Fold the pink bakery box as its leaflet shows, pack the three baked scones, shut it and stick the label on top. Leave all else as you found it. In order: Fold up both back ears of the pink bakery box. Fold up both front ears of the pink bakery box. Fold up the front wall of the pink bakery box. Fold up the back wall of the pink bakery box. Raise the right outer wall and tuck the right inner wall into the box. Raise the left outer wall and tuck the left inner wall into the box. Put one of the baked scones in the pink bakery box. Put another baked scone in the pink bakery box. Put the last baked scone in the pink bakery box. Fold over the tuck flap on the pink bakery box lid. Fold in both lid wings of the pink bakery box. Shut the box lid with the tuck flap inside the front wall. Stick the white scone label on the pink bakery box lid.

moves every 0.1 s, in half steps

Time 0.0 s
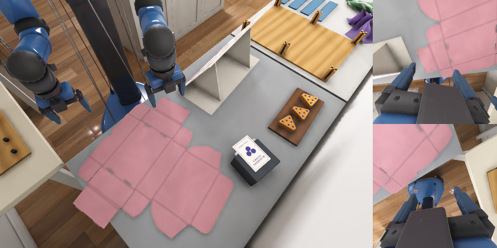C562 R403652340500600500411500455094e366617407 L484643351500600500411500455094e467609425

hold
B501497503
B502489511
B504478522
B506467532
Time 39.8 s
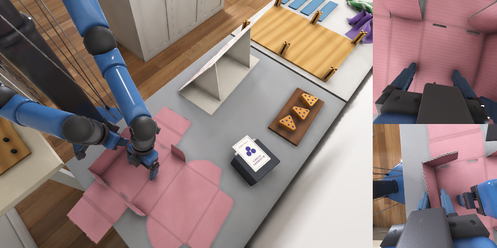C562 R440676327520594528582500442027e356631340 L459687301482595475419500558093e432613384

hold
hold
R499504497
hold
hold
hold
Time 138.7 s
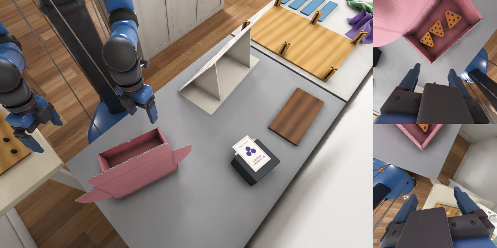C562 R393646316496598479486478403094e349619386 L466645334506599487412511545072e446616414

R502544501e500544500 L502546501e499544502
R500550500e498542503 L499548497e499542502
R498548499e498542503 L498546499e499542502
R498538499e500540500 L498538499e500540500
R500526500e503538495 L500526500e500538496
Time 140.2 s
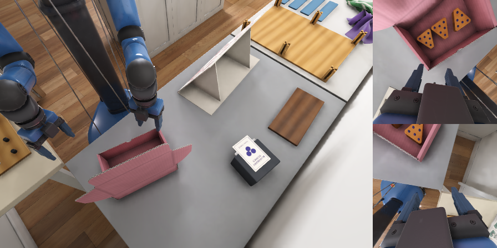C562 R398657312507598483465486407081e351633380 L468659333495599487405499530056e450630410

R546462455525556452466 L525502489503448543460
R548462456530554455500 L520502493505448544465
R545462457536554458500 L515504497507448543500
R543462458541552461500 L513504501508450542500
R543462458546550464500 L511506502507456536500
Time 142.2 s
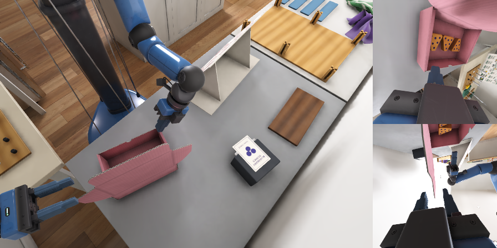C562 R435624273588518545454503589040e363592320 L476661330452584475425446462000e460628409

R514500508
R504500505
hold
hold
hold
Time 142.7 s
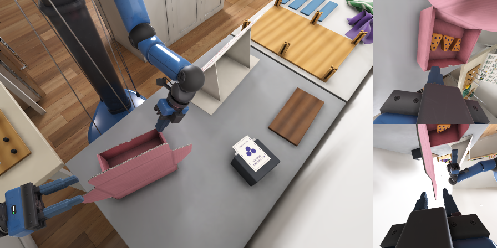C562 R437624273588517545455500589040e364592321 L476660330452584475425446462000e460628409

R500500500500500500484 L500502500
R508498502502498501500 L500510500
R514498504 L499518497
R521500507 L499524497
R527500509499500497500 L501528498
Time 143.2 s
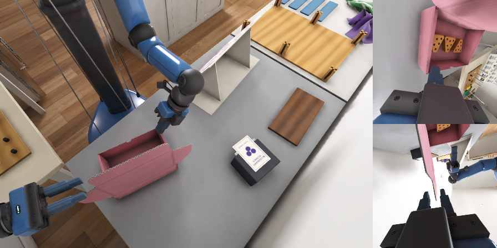C562 R440624274587518546454499589024e366590320 L476664330452584475425446462000e460628410

R531498513501500498500 L500528500
R532498516503500502500 L500526500
R528500516 L500520500
R523498513 L500516500
R512500507 L502516501
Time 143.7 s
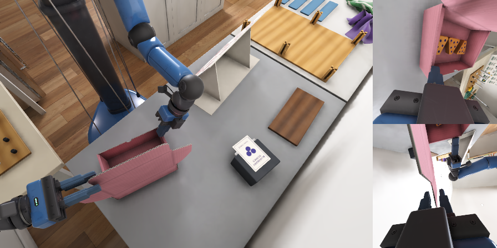C562 R448624278587517546454498589024e369591323 L475669330451584475425445462000e459628410

hold
hold
R505502496
hold
hold
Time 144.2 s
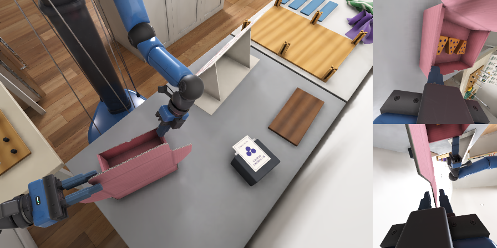C562 R448624278587517546454498589024e370592323 L475669330451583475426445462000e460628410

hold
hold
R503502499500500500476
hold
hold
hold
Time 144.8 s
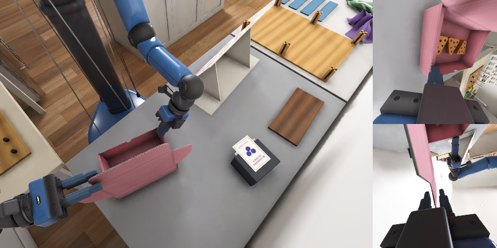C562 R448624279587517546454498589017e369592323 L475669330451583475426445462000e460628410

hold
hold
hold
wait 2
R502502497
R506502494
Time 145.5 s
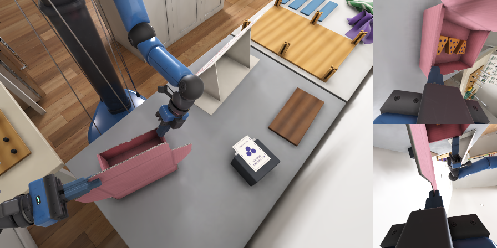C562 R448624279587517546454499589002e369592323 L476669330451583475426445462000e460628410

R506502494
hold
hold
R503502499490500497500
R501504503480500491500
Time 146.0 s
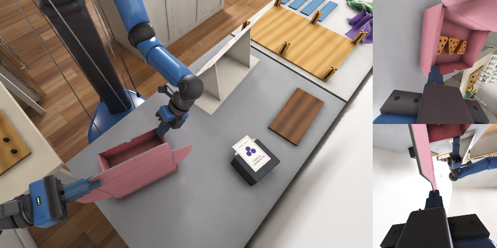C562 R449624278588517545454501589002e370592323 L476669330451583475426445462000e460628410

R498506508466500483500
R496508511454500476500
R494510515441500471500
R493512517432500466500
R493516517429502464500
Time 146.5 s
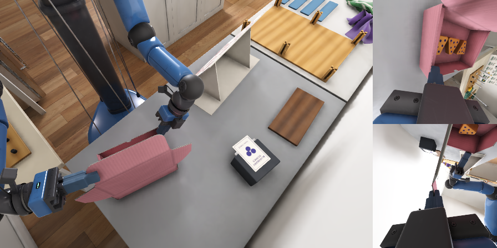C562 R446625282591514538460551576002e365607334 L476669330451583474426445462000e460628410

R495520513429502464500
R496522511427502463500
R498524508427500463500
R500524504429502464500
R502524501429502464500
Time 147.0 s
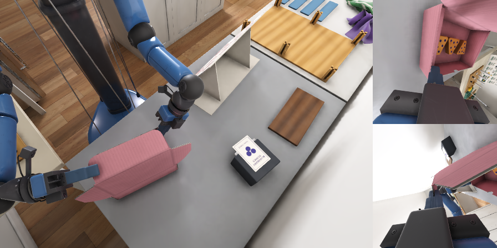C562 R444630286595504531488596523002e361615342 L476669330451583474426445462000e460628410

R504524498430502465500
R505522496436502468500
R506520494441502471500
R507518492444502473500
R507516492454502476500
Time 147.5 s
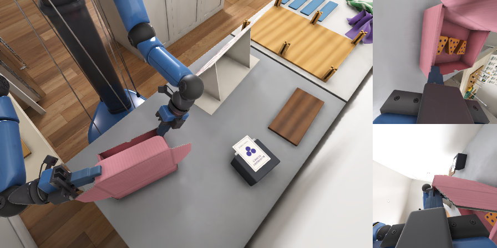C562 R444635286595493532518592465002e363611337 L476669330451583475426445462000e460628410

R507512492464502482500
R505508496478502490500
hold
hold
hold
hold
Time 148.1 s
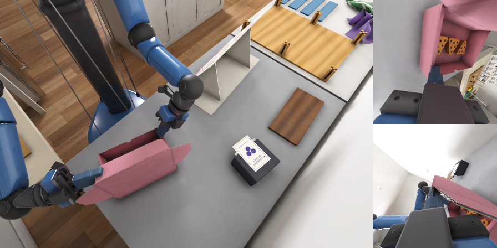C562 R445636286594491533526583450002e365607333 L476669330451583475426445462000e460628410

L503502499500500500500
hold
hold
L501504498
hold
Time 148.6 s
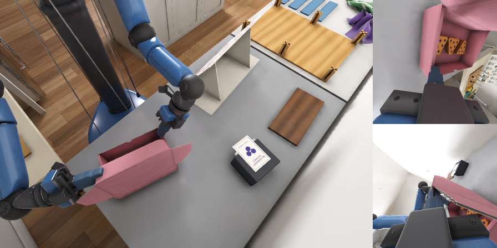C562 R445636285594491533526583450002e365607333 L476669330451583474426445462000e460628410

L500500500500500500500
hold
hold
hold
R503498499515502506538 L501500498500500500540
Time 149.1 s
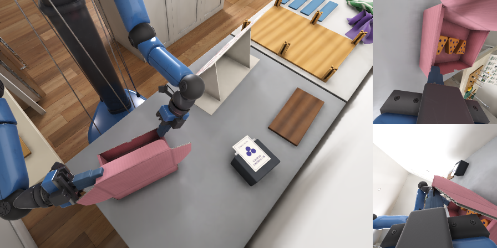C562 R445636285594491533525584451002e365607333 L476669330451583474426445462000e460628410

R503494499530502515500
R500492500539502520500 L500502500
R497490501544500523500
R495488497544500523500
R489490491537500519500
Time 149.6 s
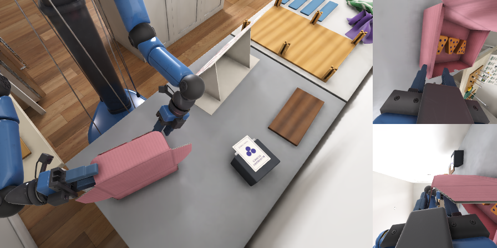C562 R445633285595497530508598483040e362613339 L476669330451583474426445462040e460628410

R472492484525500512500 L500504500
R457496478512500507500 L497504501501500498500
R449498473495496504500 L499486502
R448500475483490502500 L504464498
R454502476468482503500 L524454486495506497500
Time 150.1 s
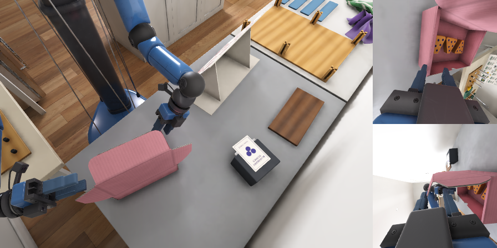C562 R432633278594504535501599486040e358609334 L477665329452584475425445463040e460628409

R460506477455476502500 L545458478491514495500
R464506479437476496500 L565462468489520496500
R467508481423476490500 L575466462487524495500
R476514482421474494500 L575466462483526493500
R486518480424474500500 L571468465482530492500
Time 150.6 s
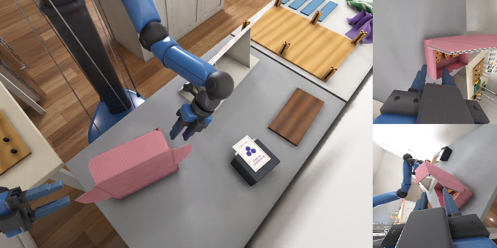C562 R423636272584528546514571431040e358593320 L495655319450583474417446488040e473618397

R494522483432474510500 L562472469475540488500
R499524481442474517500 L552476474470548485500
R500526479447472520500 L545480478467552486500
R499526478451470520500 L540482479465556485500
R499528481452470519500 L531484483464556482500
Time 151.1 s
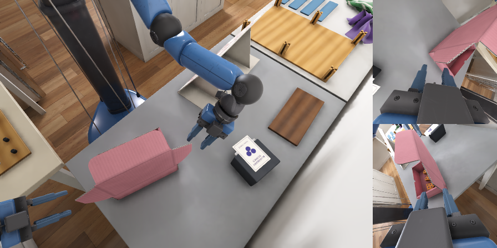C562 R423643267564564542529530409040e363586317 L508649312448582474418462544040e485605388

R499526481452470516500 L521488487464556482500
R497522485454472513500 L511492493463558484500
R498516487461478508500 L506496497465558485500
R500508493477488503500 L505496496469550487500
L505498496476538489500
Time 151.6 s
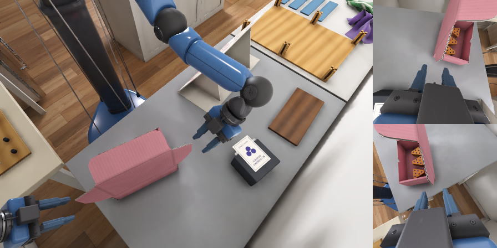C562 R422647263551581529545503411040e366592322 L511647310446581475449493586040e489599384

L501498498488522493500
R499500502500500500500 L500500500
R499500502 L500500500
hold
R503498502500500500482 L496498500498500499482
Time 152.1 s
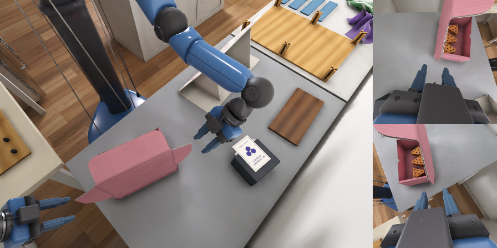C562 R422647264551581529545503411040e366592322 L511647310447581475455497589040e489598384

R513498514498504499500 L483498490
R525498526498508499500 L467500481498500499500
R538498534500508500500 L452498475
R550498533501504498500 L445498471
R550500529 L449500473
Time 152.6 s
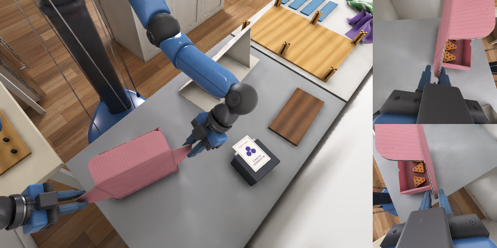C562 R431647270553581526541502409022e369600329 L502647305447581475455498589022e484602383

R541500521 L458500481
R524500511 L478498490
hold
hold
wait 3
R496496502
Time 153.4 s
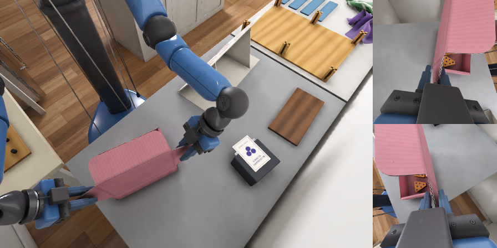C562 R436647273553581526541502409022e371600330 L496647302447581475455498589022e481603382

hold
hold
hold
R499500502500500500478 L500500500500500500478
hold
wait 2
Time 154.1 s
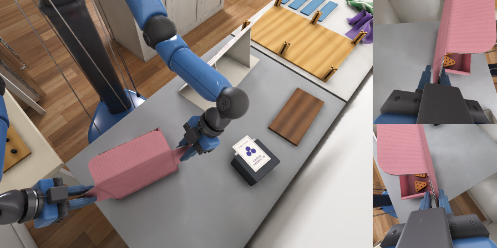C562 R436647273553581526541502409022e371601331 L496647302447581475455498589022e481603382

hold
hold
hold
hold
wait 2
R501498503499516502500 L496498502500484500500
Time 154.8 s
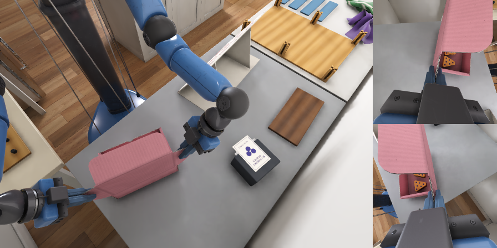C562 R436647273554581525540502408006e371601331 L496647302447581474453498588006e481603382

R499498506499532502500 L494498506500466500500
R497498512499544502500 L491498511500452500500
R498498515501554503500 L490498510500444500500
R500500516501558503500 L488498509501442498500
R501500514501558503500 L487500506501440498500
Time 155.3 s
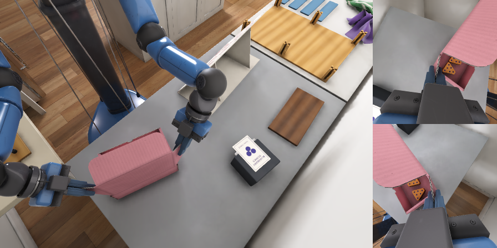C562 R435646276558581498493502400006e366616345 L494647304466581453417498556006e471617394

R504500514499560502500 L485500505501440498500
R504500514497560501500 L485500505499442497500
R505500515497558501500 L485500505497442498500
R505500515496558500500 L485500505497442498500
R504502516495558497500 L484502504495442497500
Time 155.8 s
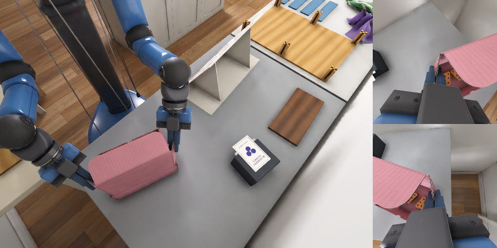C562 R436647280547581464440500420006e365625361 L490647306499581441400500502006e458627406

R506502517493558496500 L483502506490442497500
R505504519489556491500 L481504510486444496500
R503506523485552487500 L480506511480448495500
R498510527479546481500 L479512516472454493500
R494516531472538477500 L480518523464462491500
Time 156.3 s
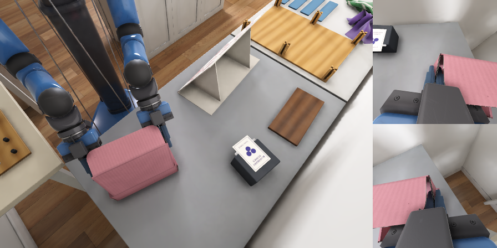C562 R437649286532567433409501458006e362630376 L485649309533567433411499455007e446632420

R488522532462524474500 L481524528455476486500
R486528533455514474500 L485530530454482480500
R489526528462508483500 L488530525462488483500
R491524520470504488500 L493526517471492486500
R495522513475504488500 L497526512476492489500
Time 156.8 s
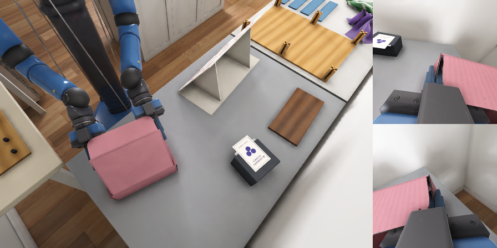C562 R434655293537531412407506464006e348634390 L481654316546531417414495450007e439634443

R495522513476502489500 L498524511476494489500
R494520510479500493500 L498522511482496492500
R495516509482500495500 L500520507486498492500
R496514507484498496500 L501518505488498493500
R496514507486498496500 L500518507488498493500
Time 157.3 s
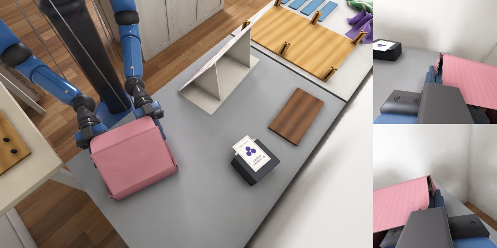C562 R433659296539511409408506461006e345634393 L480658319547510413412495452006e439634447

R498512503489498498500 L500516504493498496500
L502510501497498501500
hold
hold
R499504502496498502518
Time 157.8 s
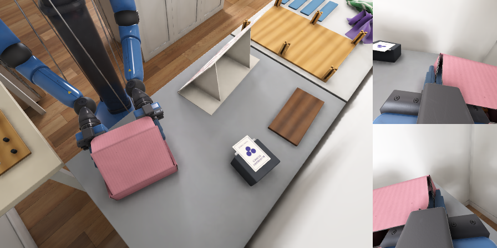C562 R432660296540507409408505460006e345634393 L479659319547506412412495452006e439634447

R495506504493494505500
R493506508489492507500
R489508515487492506500
R480504530491496504500
R472500544496498502500
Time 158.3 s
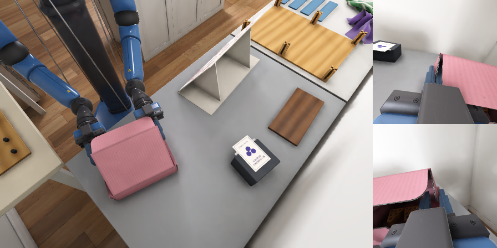C562 R429661302545503411411498454024e340634396 L479659319548507412412496452006e439634447

R467496550501500503500
R463494544505502503500
R459490523515502506500
R456484505524502511500
R459480495526502510500
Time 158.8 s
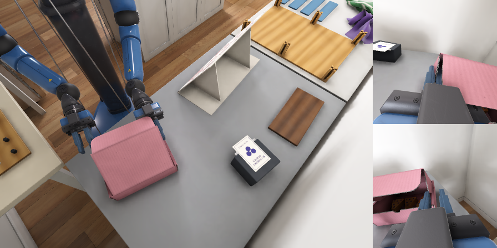C562 R418658309544517412411498455024e327633404 L479659319548507412412496452006e439634446

R463480492526502510500
R469476487528502511500
R482472483531502511500
R495466481532500512500
R502460476537498512500
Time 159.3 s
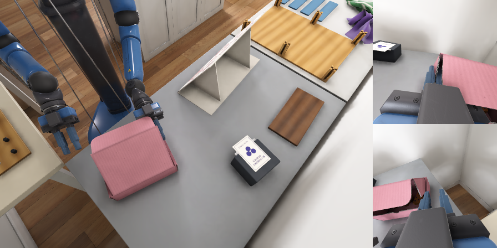C562 R411650305539546421410502457024e329633406 L479659319548507412412495452006e439634447

R511448469545498514500
R523442465551496515500
R543448465554496519500
R564460470556496523500
R584474474555496525500
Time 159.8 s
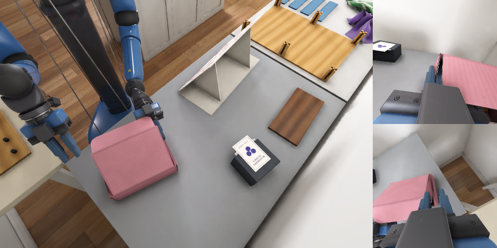C562 R423637296531584454411509456024e357632377 L479659319548507412412495452006e439634447

R598488482548496525500
R601508493537498524500
R601526500529498521500
R598538506523498520500
R594546508517500519500
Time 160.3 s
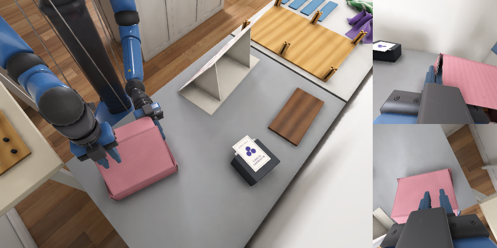C562 R451642295511598484410503456024e385613355 L479659319548507412412495452006e439634447

R580556509514500515500
R562560505510500510500
R535560504504500505500
R512556500
R501546498
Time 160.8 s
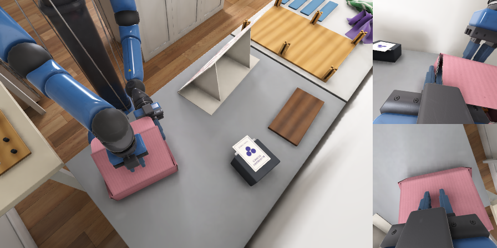C562 R462657296504599491410499456024e397601351 L479659319548507412412495452006e439634447

R498530499
R498516499
hold
R497510505502500501500
hold
L504506500502498501517
